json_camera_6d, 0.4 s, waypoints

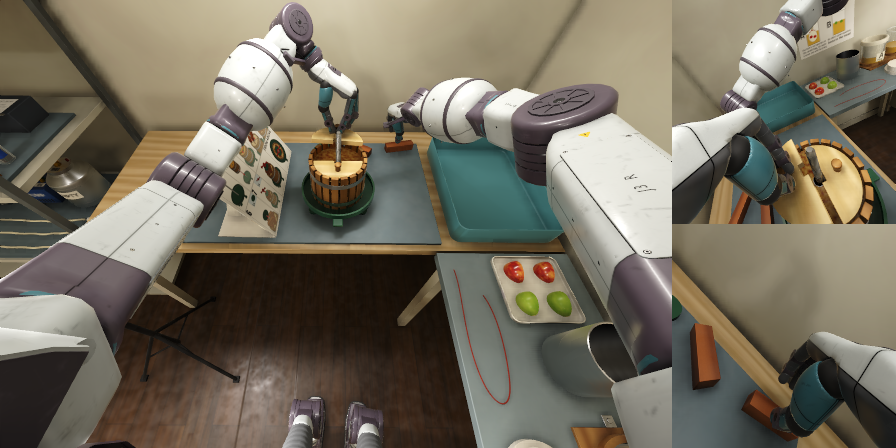R 238 -361 1011, 15 39 91, -19 -89 41, 40, tips 21 28 153, 30 88 154, 6 88 154. L 8 -280 736, -1 71 70, -100 -1 1, 3, tips 22 -40 153, 30 -60 153, 5 -67 155. Base. Head 6 56. Camera 732, 0 -56 -83
{"right": {"position": [0.238, -0.361, 1.011], "rotation": [-0.970, 0.235, 0.055, -0.192, -0.891, 0.411], "gripper": 0.040, "thumb": [0.021, 0.028, 0.153], "index": [0.030, 0.088, 0.154], "middle": [0.006, 0.088, 0.154]}, "left": {"position": [0.008, -0.280, 0.736], "rotation": [-0.014, 0.702, -0.712, -1.000, -0.014, 0.005], "gripper": 0.003, "thumb": [0.022, -0.040, 0.153], "index": [0.030, -0.060, 0.153], "middle": [0.005, -0.067, 0.155]}, "base": [0.000, 0.000, 0.000], "head": [0.105, 0.978]}

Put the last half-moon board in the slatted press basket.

{"right": {"position": [0.238, -0.361, 1.010], "rotation": [-0.970, 0.235, 0.056, -0.192, -0.891, 0.411], "gripper": 0.040, "thumb": [0.021, 0.028, 0.153], "index": [0.030, 0.088, 0.155], "middle": [0.006, 0.088, 0.155]}, "left": {"position": [0.012, -0.274, 0.740], "rotation": [-0.013, 0.697, -0.717, -1.000, -0.015, 0.004], "gripper": 0.000, "thumb": [0.019, -0.050, 0.150], "index": [0.030, -0.058, 0.153], "middle": [0.006, -0.060, 0.152]}, "base": [0.000, 0.000, 0.000], "head": [0.106, 0.977]}
